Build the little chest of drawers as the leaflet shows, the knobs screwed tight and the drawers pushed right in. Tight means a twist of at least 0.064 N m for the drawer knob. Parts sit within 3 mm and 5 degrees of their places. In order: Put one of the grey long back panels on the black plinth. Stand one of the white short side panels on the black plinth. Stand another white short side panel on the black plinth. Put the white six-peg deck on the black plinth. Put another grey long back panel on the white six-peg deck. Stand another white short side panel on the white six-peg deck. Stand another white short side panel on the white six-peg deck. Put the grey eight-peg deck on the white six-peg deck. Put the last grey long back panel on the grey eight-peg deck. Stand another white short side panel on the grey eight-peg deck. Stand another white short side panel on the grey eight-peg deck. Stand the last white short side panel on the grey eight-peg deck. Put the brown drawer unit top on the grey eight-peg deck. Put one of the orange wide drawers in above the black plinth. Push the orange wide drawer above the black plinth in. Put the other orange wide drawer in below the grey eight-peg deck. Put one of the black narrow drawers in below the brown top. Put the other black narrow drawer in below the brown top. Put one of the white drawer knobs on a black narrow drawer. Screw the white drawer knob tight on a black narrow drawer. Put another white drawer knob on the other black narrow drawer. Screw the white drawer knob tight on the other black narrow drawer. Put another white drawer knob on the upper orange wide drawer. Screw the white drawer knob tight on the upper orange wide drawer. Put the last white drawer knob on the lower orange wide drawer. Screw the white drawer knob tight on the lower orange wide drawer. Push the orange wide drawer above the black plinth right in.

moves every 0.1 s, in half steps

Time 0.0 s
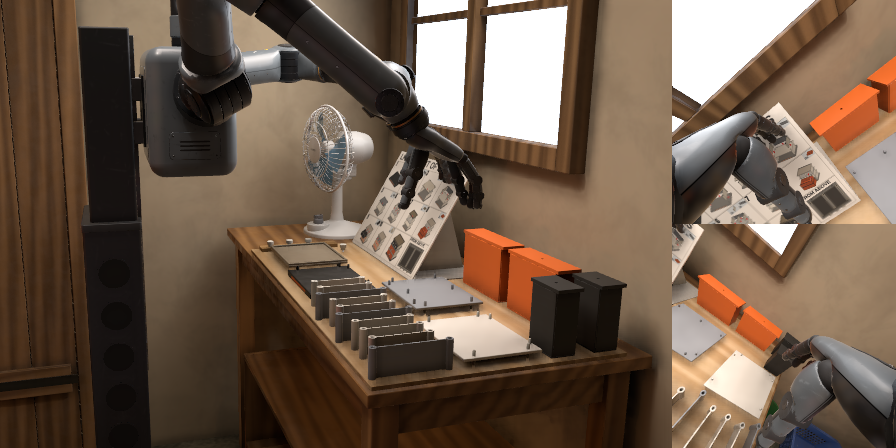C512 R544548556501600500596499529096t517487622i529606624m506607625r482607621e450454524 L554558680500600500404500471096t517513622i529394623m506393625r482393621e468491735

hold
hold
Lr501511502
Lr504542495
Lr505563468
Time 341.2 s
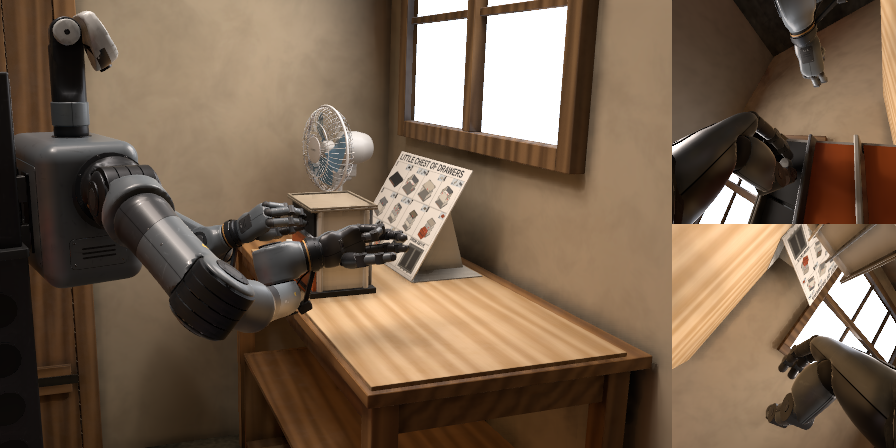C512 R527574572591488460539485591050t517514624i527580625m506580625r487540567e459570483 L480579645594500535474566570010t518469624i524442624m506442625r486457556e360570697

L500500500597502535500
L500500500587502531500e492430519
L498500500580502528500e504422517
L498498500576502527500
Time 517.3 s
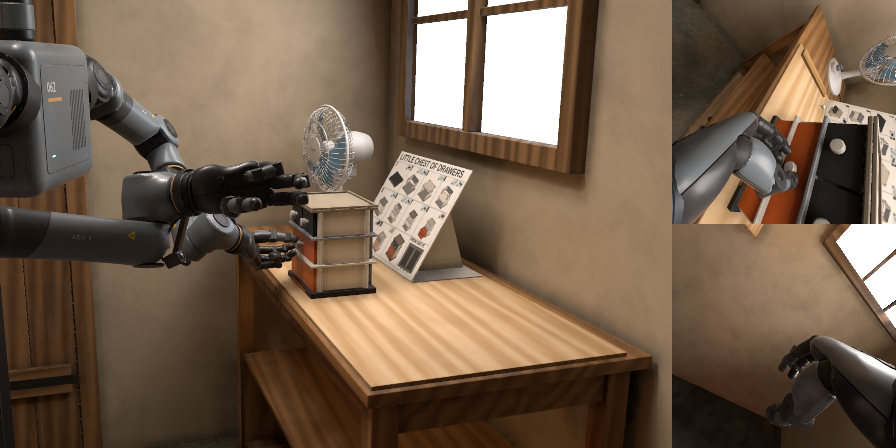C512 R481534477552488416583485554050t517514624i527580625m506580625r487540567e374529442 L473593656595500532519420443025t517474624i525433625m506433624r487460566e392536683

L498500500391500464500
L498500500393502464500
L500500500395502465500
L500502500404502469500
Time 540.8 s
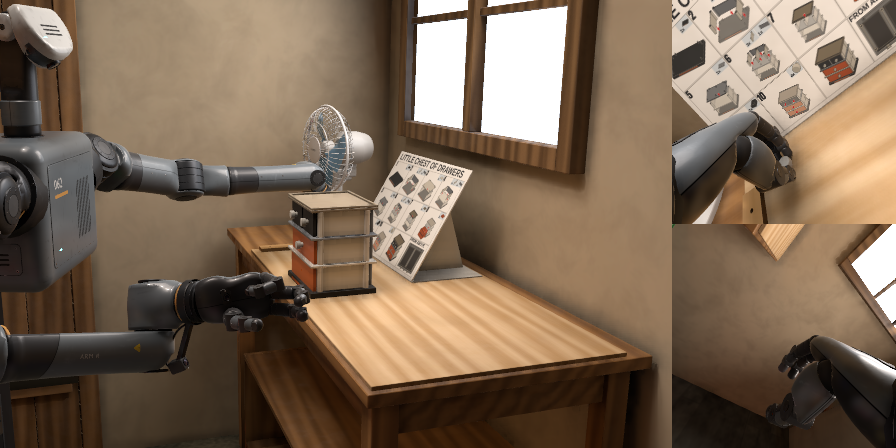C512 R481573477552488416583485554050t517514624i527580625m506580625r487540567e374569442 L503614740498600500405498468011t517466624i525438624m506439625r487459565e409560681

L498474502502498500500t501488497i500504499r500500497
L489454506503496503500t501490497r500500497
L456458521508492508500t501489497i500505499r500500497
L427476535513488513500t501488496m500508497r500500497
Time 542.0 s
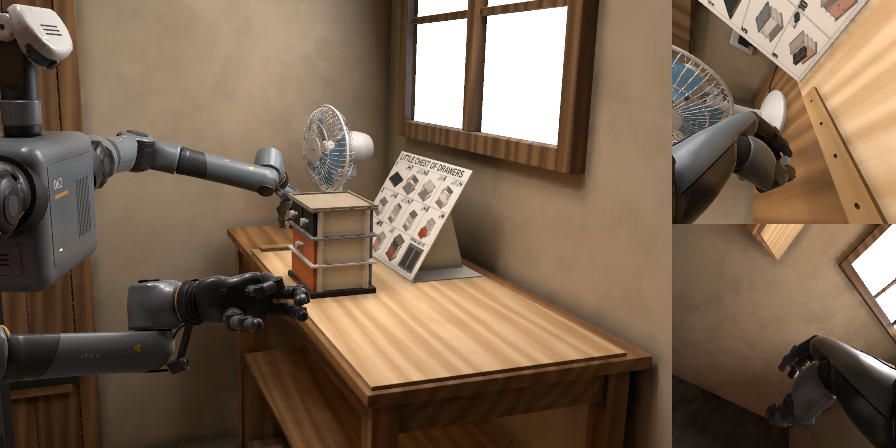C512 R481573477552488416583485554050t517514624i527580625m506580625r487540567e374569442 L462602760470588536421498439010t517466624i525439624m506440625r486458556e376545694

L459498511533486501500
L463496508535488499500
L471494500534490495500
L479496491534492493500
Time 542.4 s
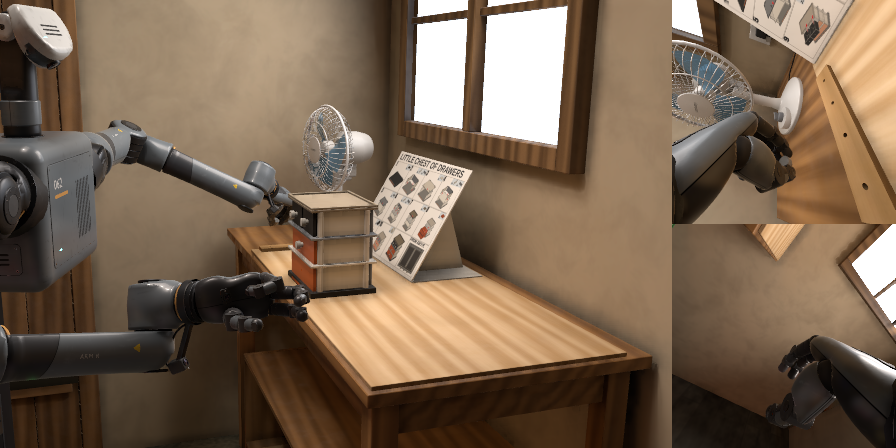C512 R481573477552488416583485554050t517514624i527580625m506580625r487540567e374569442 L455601762469577555426516434010t517466624i525439624m506440625r486457556e370539694

L487496483533496489500
L493496476534500485500
L496496471532502483500
L497498467531504482500e485512501
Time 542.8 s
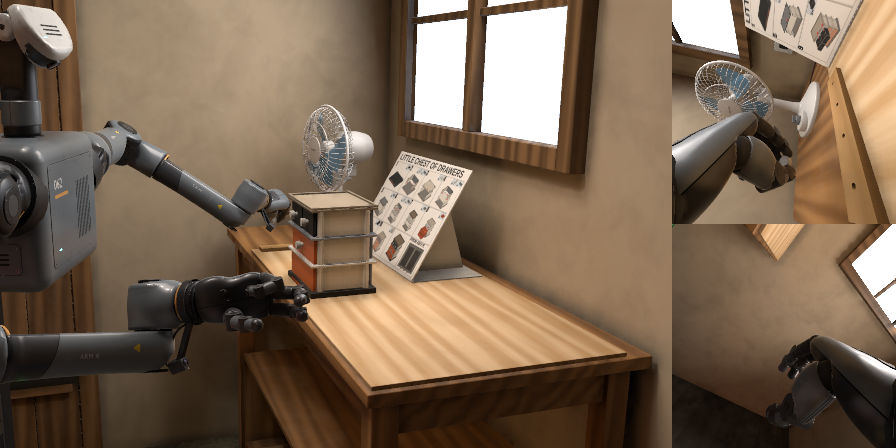C512 R481573477552488416583485554050t517514624i527580625m506580625r487540567e374569442 L455599757478565573429541442010t517466624i525439624m506440625r486457556e367540694

L498498461529506480500e485510501
L500498453526510477500
L499496447522514476500
L498496442520518476500
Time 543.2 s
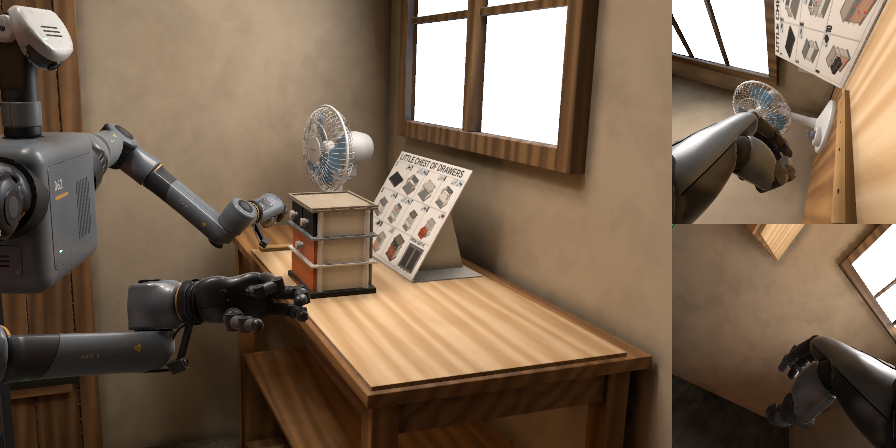C512 R481573477552488416583485554050t517514624i527580625m506580625r487540567e374569442 L455598746496552585434562459010t517466624i525439624m506440625r486457556e363542694

L499500438520518476500
L500500436518520475500e490516500
L500502434516522475500e488514497
L499502430514522474500t501487496m500510496e492524498
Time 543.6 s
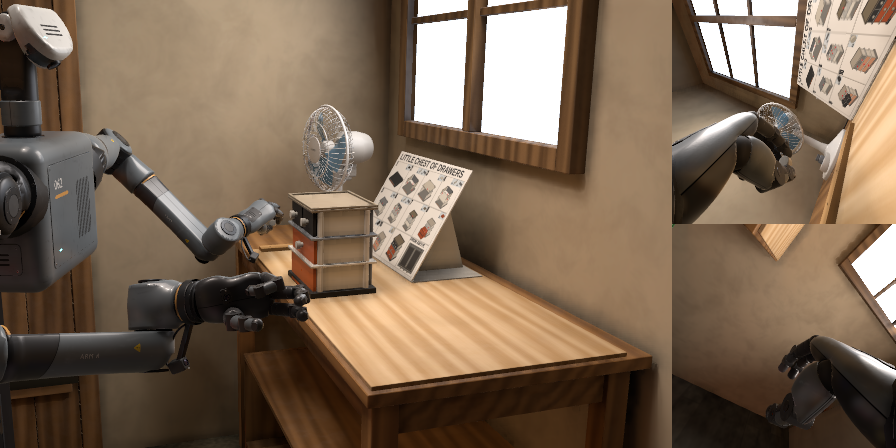C512 R481574477552488416583485554050t517514624i527580625m506580625r487540567e374569442 L456597731519539590442578478010t517466624i525439624m506440625r486457556e360545694

L498504426509524475500
L499506422505526477500
L499508420505526477500
L501508418505528477500
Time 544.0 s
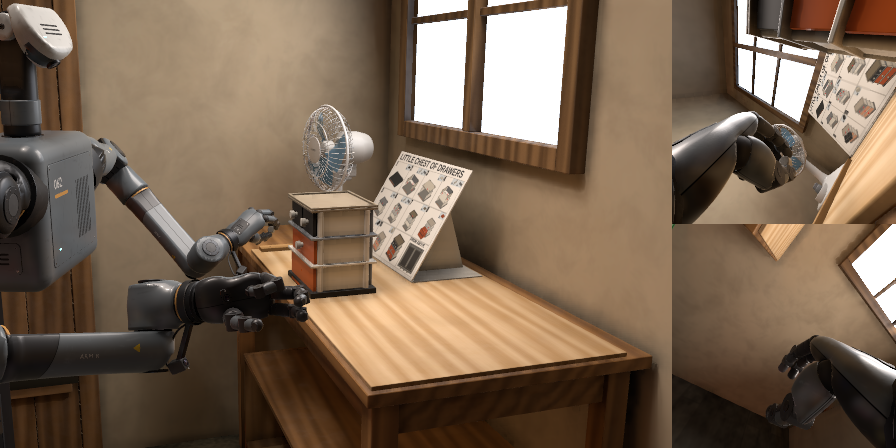C512 R481574477552488416583485554050t517514624i527580625m506580625r487540567e374569442 L457598714543530585454588492010t517466624i525439624m506440625r486457556e358551693

L501510418503528476500e497534495
L502512416501528478500e501536494
L505514413499530477500e502542492
L507516411498530479500e504546491
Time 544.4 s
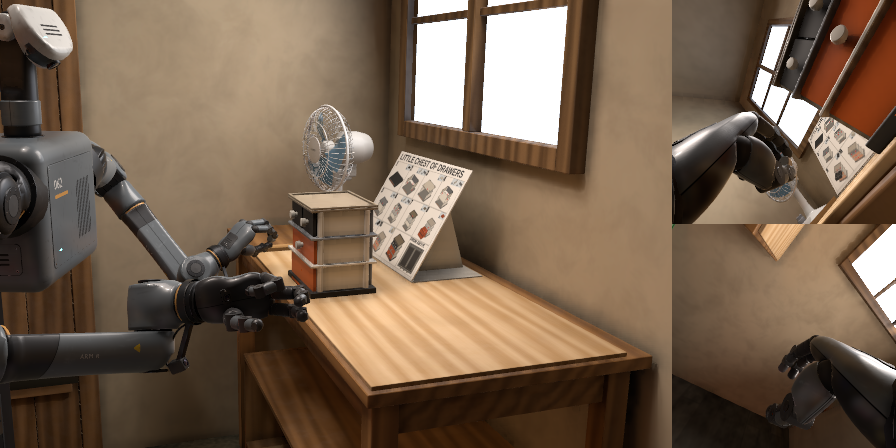C512 R481574477552488416583485554050t517514624i527580625m506580625r487540567e374569442 L458601694565520573469595501010t517466624i525439624m506440625r486457556e357559692

L508518410496530481500e506546489
L510518406496532481500
L510520406496532481500
L512522406494532482500
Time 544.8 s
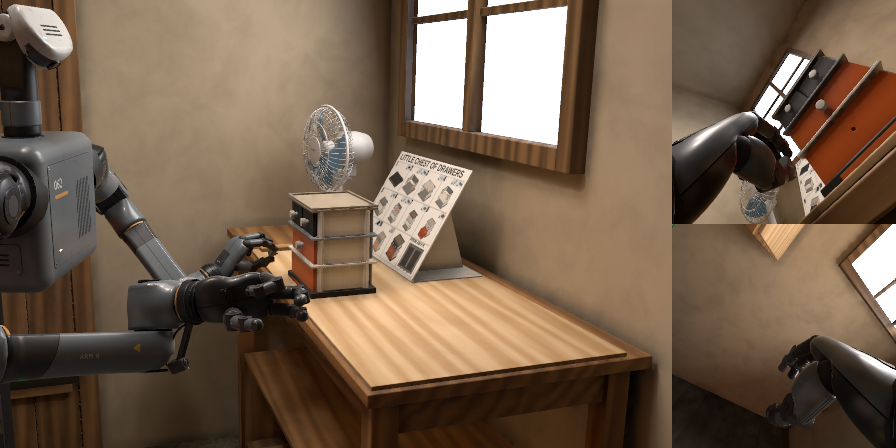C512 R481573477552488416583485554050t517514624i527580625m506580625r487540567e374569442 L460604676580512558482598504010t517466624i525439624m506440625r486457556e359570689

L513522405494532482500
L514520407494530482500
L523518425495526485500
L532516448496522489500
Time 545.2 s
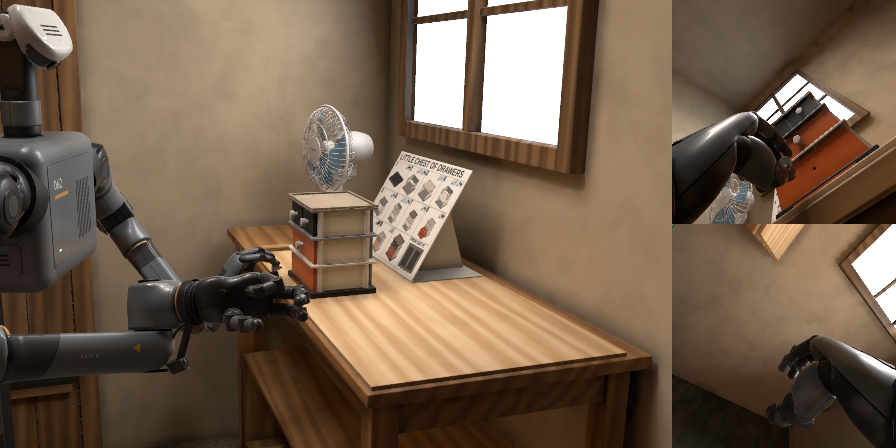C512 R481573477552488416583485554050t517514624i527580625m506580625r487540567e374569442 L464608655593502537497600501010t517466624i525439624m506440625r486457556e363581684

L538510476
L539504500498504500500
L525500508
hold
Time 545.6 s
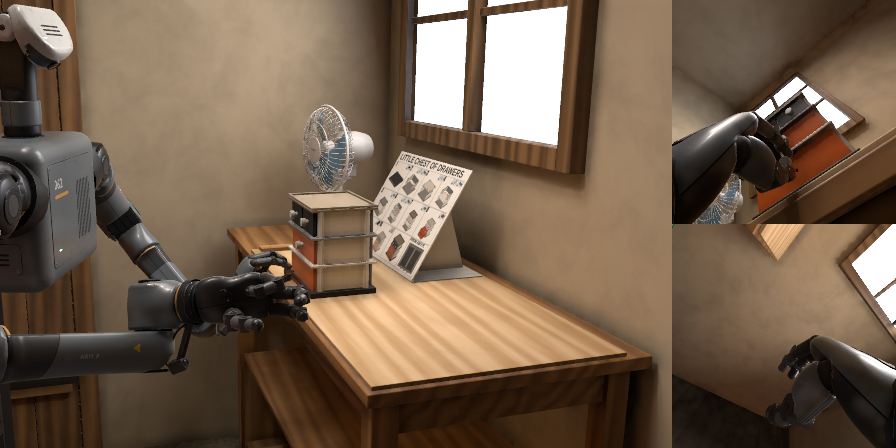C512 R481574477552488416583485554050t517514624i527580625m506580625r487540567e374569442 L470610654594501534498600500010t517466624i525439624m506440625r486457556e368584682

Li500504499m500510495
hold
hold
L507500504502500500500
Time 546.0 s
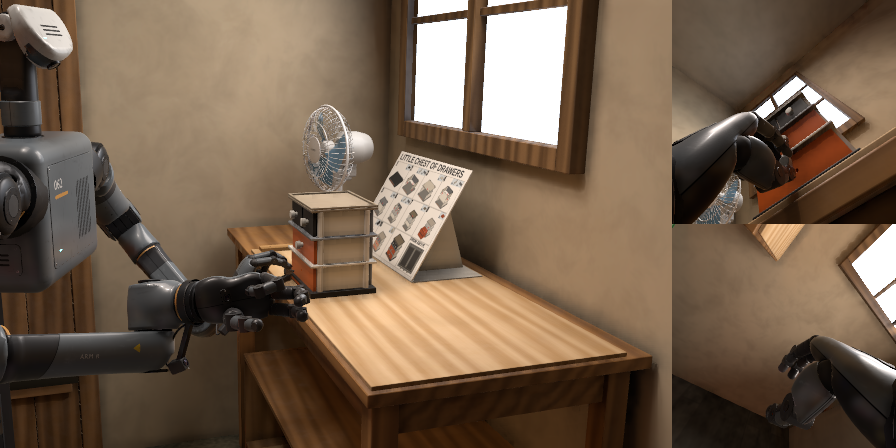C512 R481574477552488416583485554050t517514624i527580625m506580625r487540567e374569442 L470610654594502534498600500010t517466624i525439624m506440624r486457556e368584682

L515500507
L517500508
L513500505
L510500502
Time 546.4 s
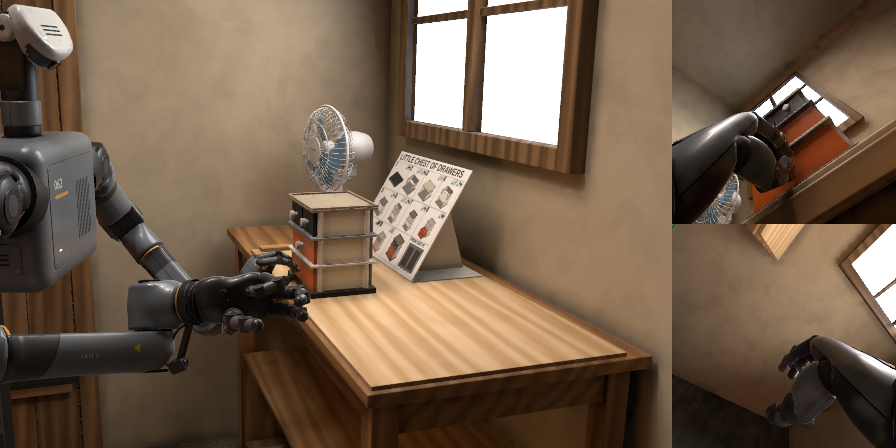C512 R481574477552488416583485554050t517514624i527580625m506580625r487540567e374569442 L473610655594502534498600501010t517466624i525439624m506441624r486457556e369584682

L506500501
L503500503
L503500503
L504500501
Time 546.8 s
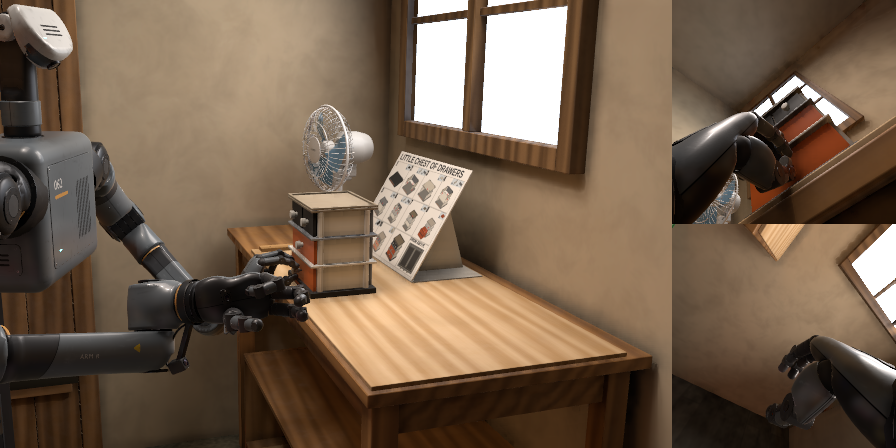C512 R481573477552488416583485554050t517514624i527580625m506580625r487540567e374569442 L474610656594502534498600501010t517466624i525439624m506441624r486457556e370585682

L504500501504500501500
L502500500523500507500
L500500500546500516500
L500500500574502526500
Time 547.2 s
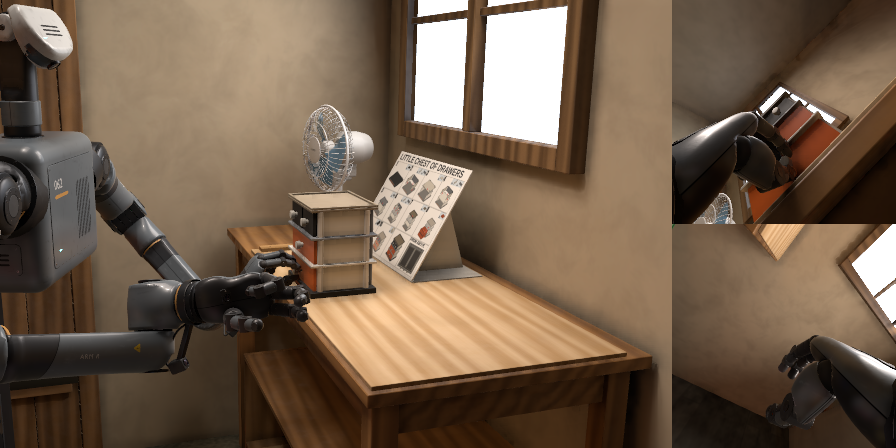C512 R481574477552488416583485554050t517514624i527580625m506580625r487540567e374569442 L475610656594501534489596525010t517466624i525439624m506441624r486457556e370581684

L500500500595502533500e506400546
L500500502604502537500
L500500502606502538500
L498500502606504538500
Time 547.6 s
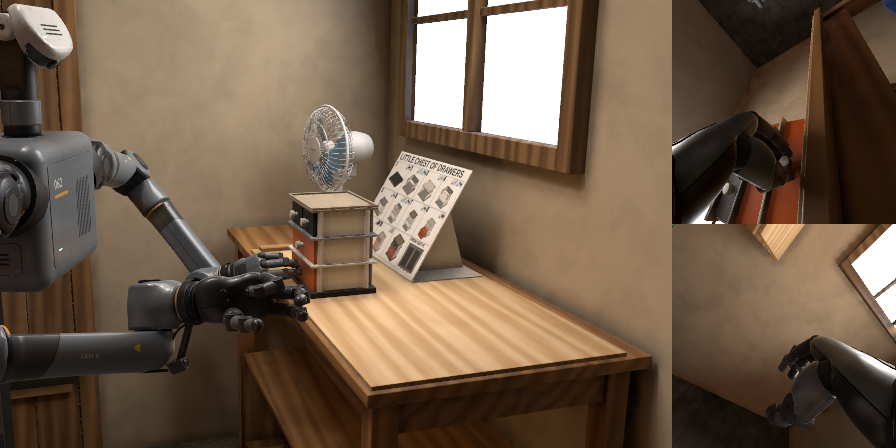C512 R481574477552488416583485554050t517514624i527580625m506580625r487540567e374569442 L475610656594501534470545584010t517466624i525439624m506441624r486457556e371558693

L498500502606504540500
L500500502606502540500
L500500502603502537500
L498502502587504531500
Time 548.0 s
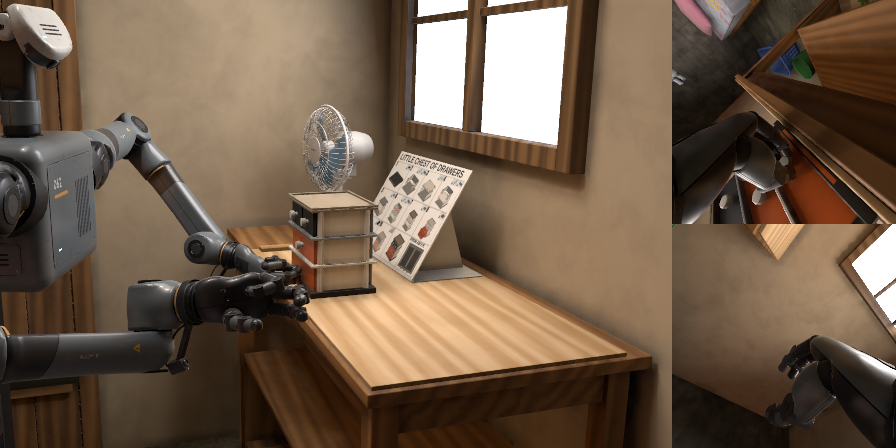C512 R481574477552488416583485553050t517514624i527580625m506580625r487540567e374569442 L476609656594501533469465588010t517466624i525439624m506441624r486457556e373536694

L498502502570502526500
L498500500561502522500t499487496
L500500500557502519500
L500500500557500519500
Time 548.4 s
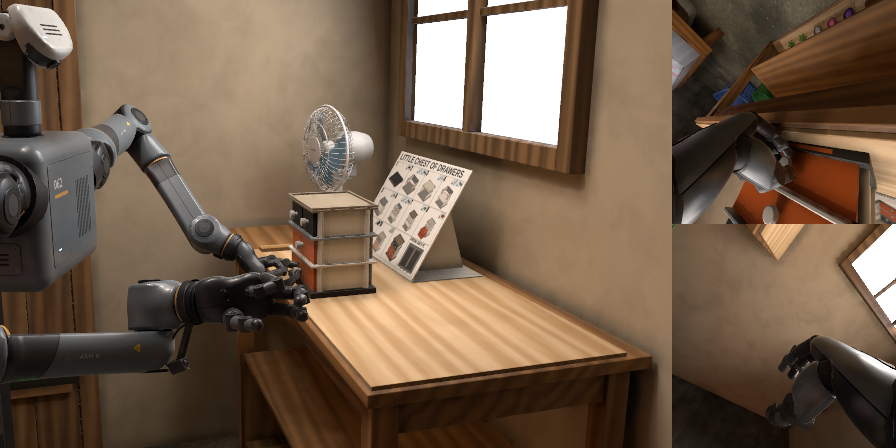C512 R481574477552488416583485554050t517514624i527580625m506580625r487540567e374569442 L476609656595501533479425563010t517467624i525439624m506441624r486457556e373531693

L500500500557500519500
L500500502557500519500
L500500502563500520500
L500500502574500525500
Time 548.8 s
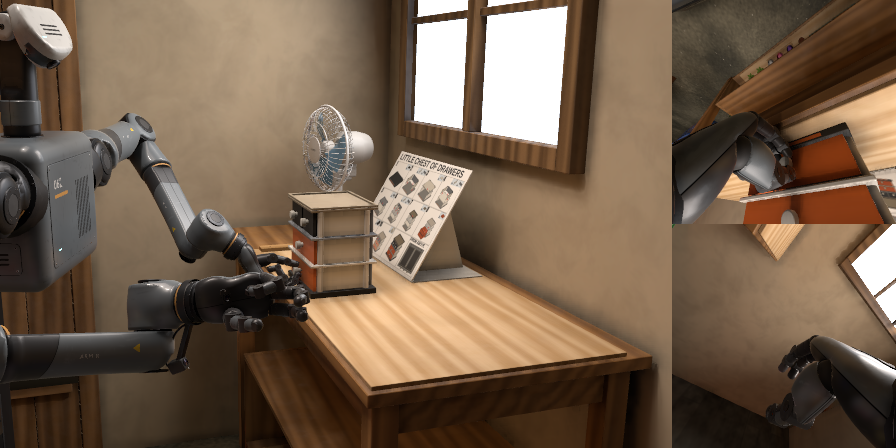C512 R481573477552488416583485554050t517514624i527580625m506580625r487540567e374569442 L476609656595501532493403522010t517467624i525439624m506442624r486457556e375536694

L500502502580500528500
L499506504570498526500
L501508506555498520500e539556492
L500508508535498510500
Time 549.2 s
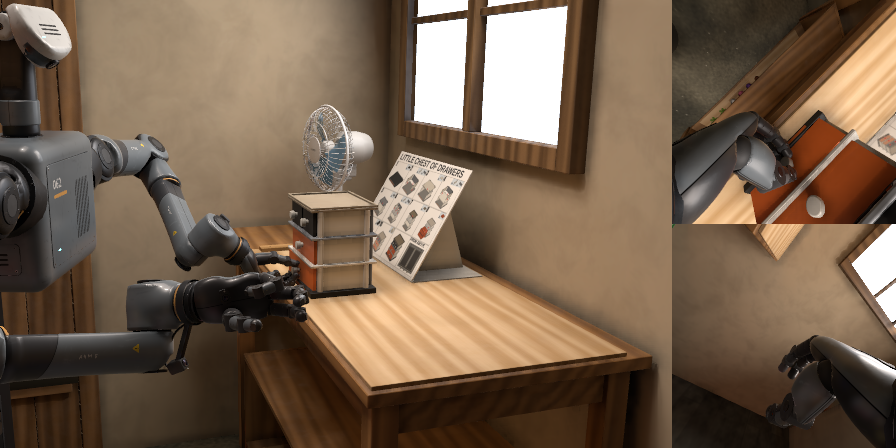C512 R481574477552488416583485554050t517514624i527580625m506580625r487540567e374569442 L475608655595503532510402481009t518468624i525440624m506444624r486457556e383548693

L498506508
L496506507
R501498504 L494506507
hold
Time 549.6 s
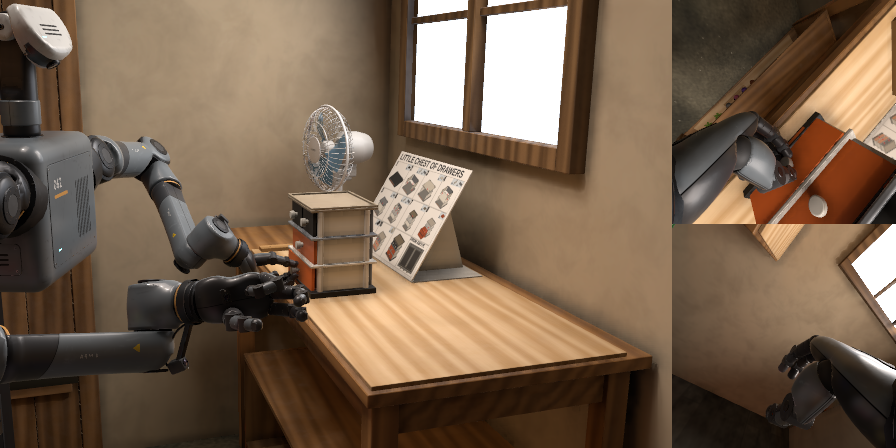C512 R481573477552488416583485554050t517514624i527580625m506580625r487540567e374569442 L474608655594502533511404476010t518468624i525440624m506443624r486457556e384550693

R500500500
hold
hold
Lt498490497i500502499m500504497
Lt500497499i500501500m500501499
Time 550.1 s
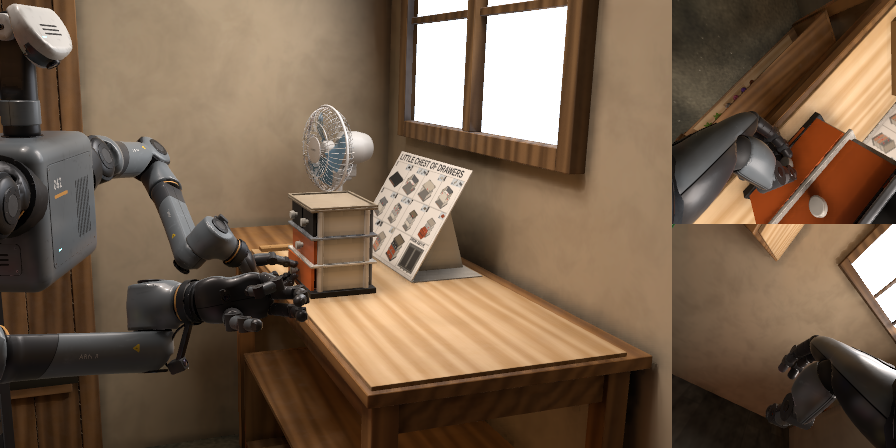C512 R481573477552488416583485554050t517514624i527580625m506580625r487540567e374569442 L474608655594502533511404475010t517468624i525440624m506443624r486457556e384550693

Lt500501500i500499500m500499500
Lt500501500i500498500m500498500
Lt500501500i500497500m500497500
Lt500501499i500497500m500496500
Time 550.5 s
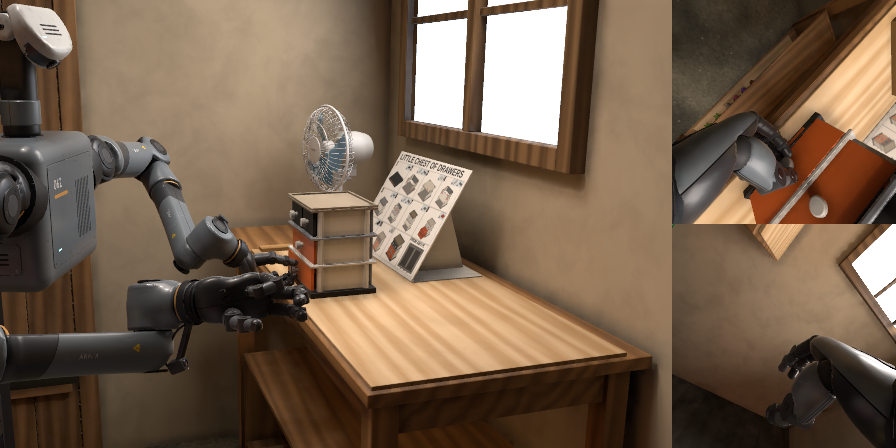C512 R481573477552488416583485554050t517514624i527580625m506580625r487540567e374569442 L474609655594502533511404475014t518471624i525437624m506444623r486457556e384550693

Lt499505499i501494500m500489500r500501502
Lm500487501r500501505
Lt499503500i500498501m500485502r500502506
Lt499500500m500484503r500501506
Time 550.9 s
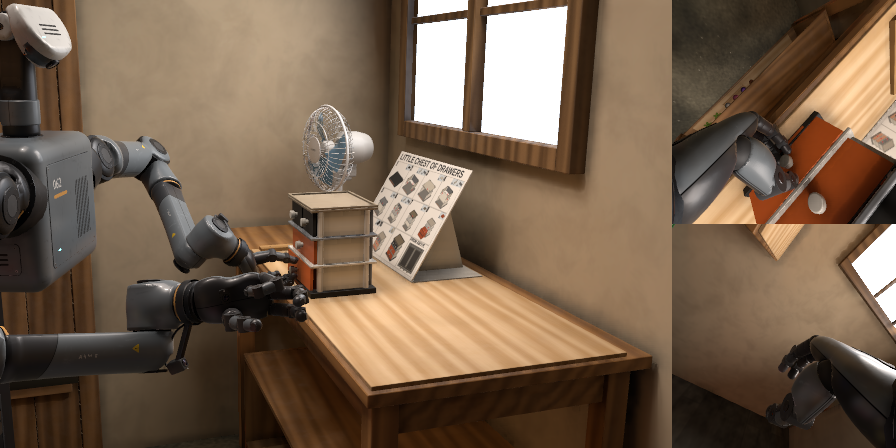C512 R481573477552488416583485554050t517514624i527580625m506580625r487540567e374569442 L474608655594502533511404475022t517475624i525433624m506441622r487459561e384550693

L499510506t500499500m500483503r500501505
Lm500482503
L496512507496498499500t500499500m500481504r500500502
L489514506477496493500m500480504
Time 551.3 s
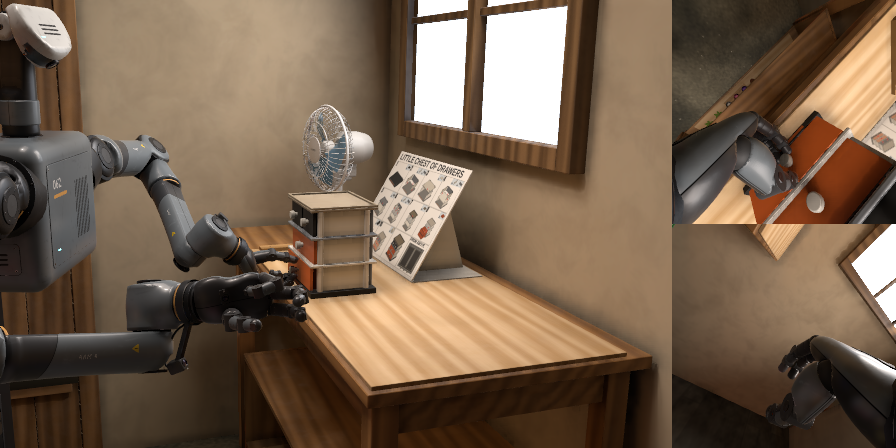C512 R481574477552488416583485554050t517514624i527580625m506580625r487540567e374569442 L474607656594502533509403478022t517474624i525433625m506438623r487460566e384549693

L483516504454496484500m500480504
L485514501432496475500m500480503
L492510498417496469500
L497508495420498472500
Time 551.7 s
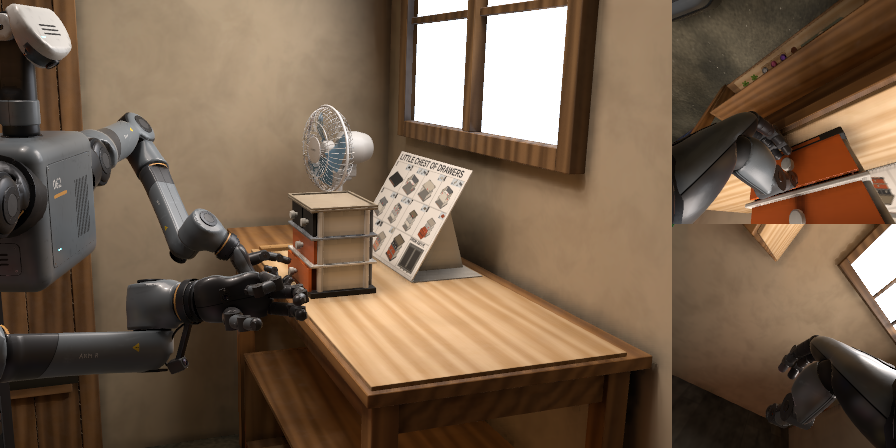C512 R481573477552487416583485554050t517514624i527580625m506580625r487540567e374569442 L471608656594501534490405529027t517474624i525433625m506427625r487460566e375535694

L501506496429500476500m500488502e477460495
L503504497435500478500m500493501
L500504500439498478500m500498501
L502502502441498479500m500507500
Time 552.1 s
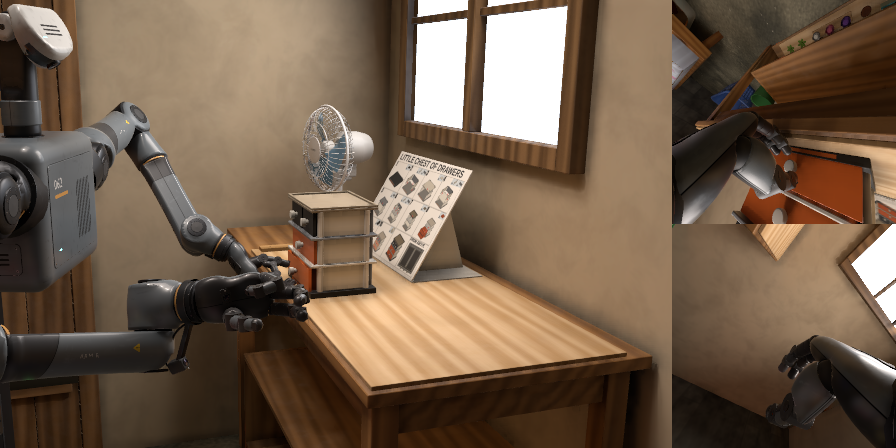C512 R481573477552488416583485554050t517514624i527580625m506580625r487540567e374569442 L471609654594502534477431569031t517474624i525433625m506419627r487460566e372529693

L502500500439500478500m500512499
L502500500434500475500m500511498
R502500502 L500500502419498470500m500507498e482554508
L500500500407498467500
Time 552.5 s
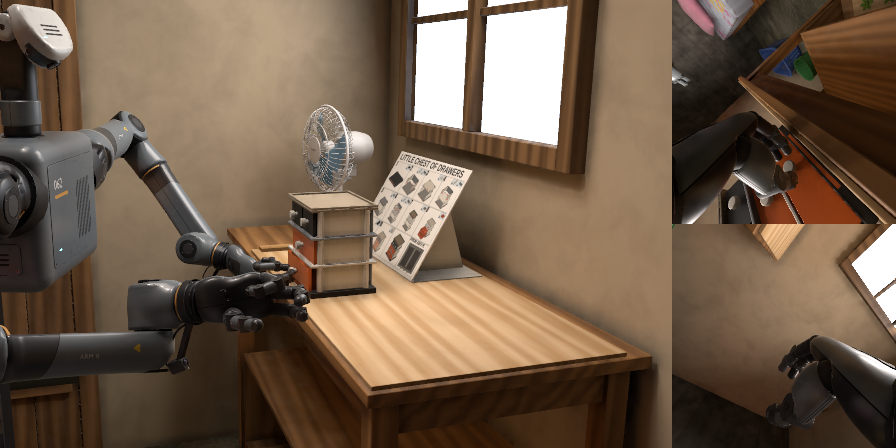C512 R481574477552488416583485554050t517514624i527580625m506580625r487540567e374569442 L471609654594502534467483593025t517474624i525433625m506432625r487460566e370535694

L500498500399498466500
L500498498397498463500
L498498498396498461500
L500498498396498461500
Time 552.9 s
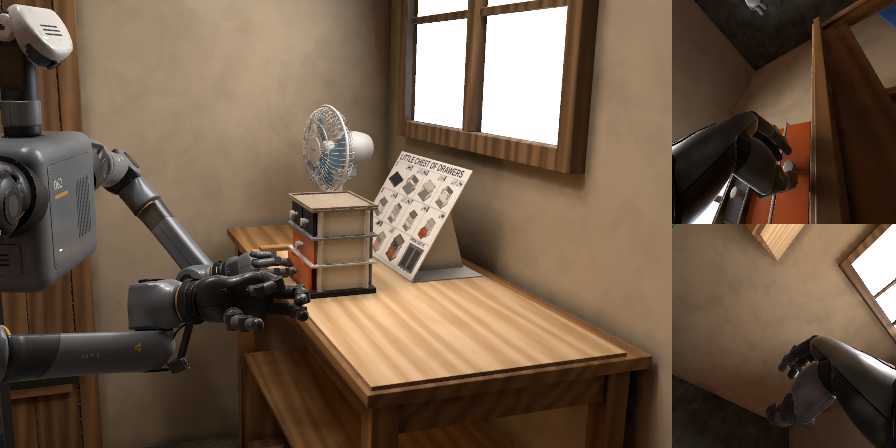C512 R481573477552488416583485554050t517514624i527580625m506580625r487540567e374569442 L471609654594502533472560575024t517474624i525433625m506432624r487460566e366557693

R498500498 L500498498397498463500
L500498498397496463500
L500498498396496463500
L500500500395496465500
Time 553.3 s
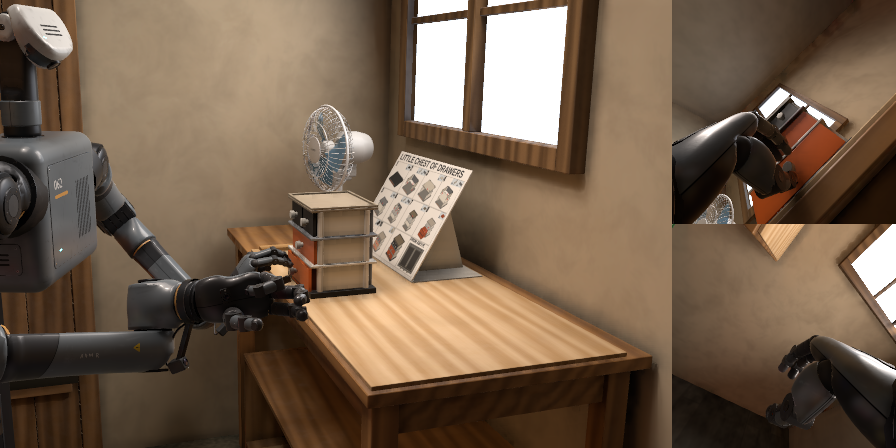C512 R481573477552488416583485554050t517514624i527580625m506580625r487540567e374569442 L470609654594502533495599508024t517474624i525433625m506432624r487460566e364581684

L502498500395496465500
L504498501401494466500
L507500504418496472500
L513500507441496479500
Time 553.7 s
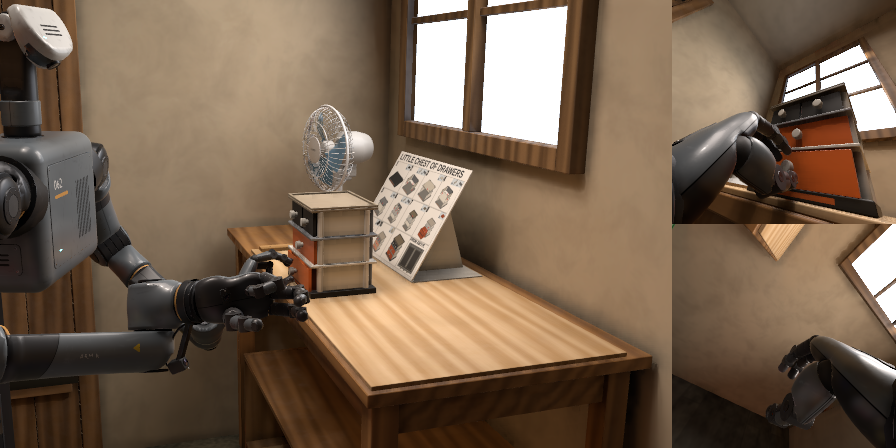C512 R481573477552488416583485554050t517514624i527580625m506580625r487540567e374569442 L471609655594502533517582446024t517474624i525433625m506432624r487460566e364597671

L513500505468498489500
L508500502
L503500503
hold
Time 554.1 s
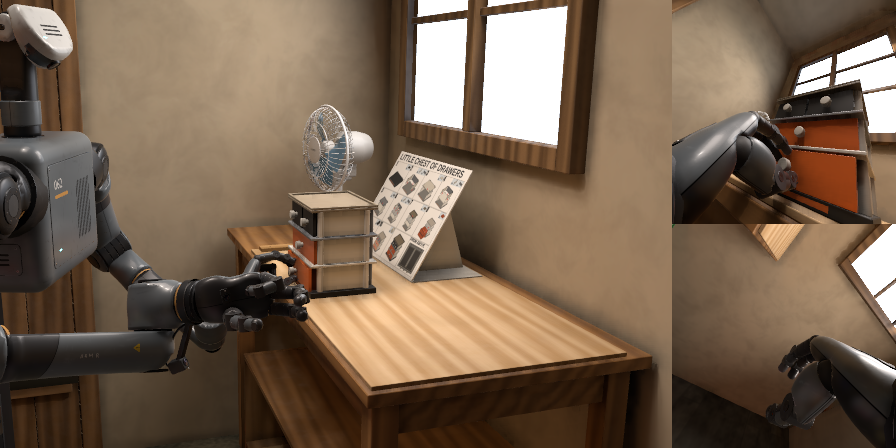C512 R481573477552488416583485554050t517514624i527580625m506580625r487540567e374569442 L473609656594503534520577439024t517474624i525433625m506432624r487460566e365600668

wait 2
Lt500496500i499505500m500505500
hold
Lt500495500i499506500m500505500
Lt500495500i499506500m500505500
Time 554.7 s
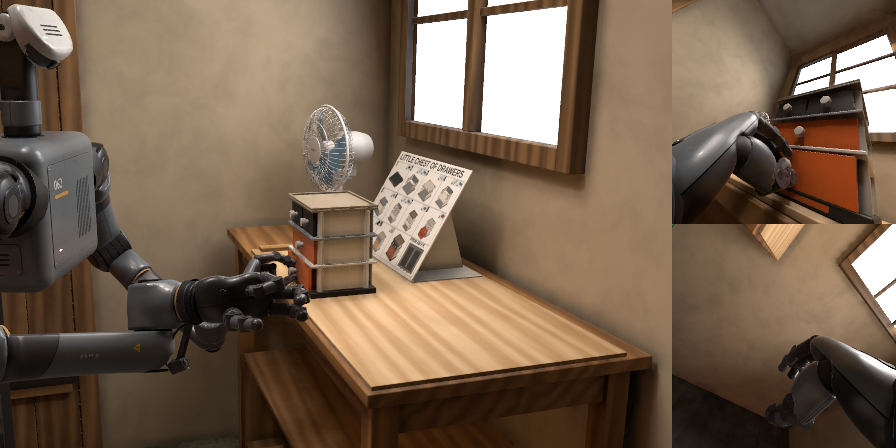C512 R481573477552488416583485554050t517514624i527580625m506580625r487540567e374569442 L473609656594503534520577439017t517470624i525438625m506437624r487460566e365600668

Lt500500499i499506500m500505500
Lt500501500i499506500m500501500
Lt500496499i500502499m500501499
Lt501490498i500502498m500502498r500500499
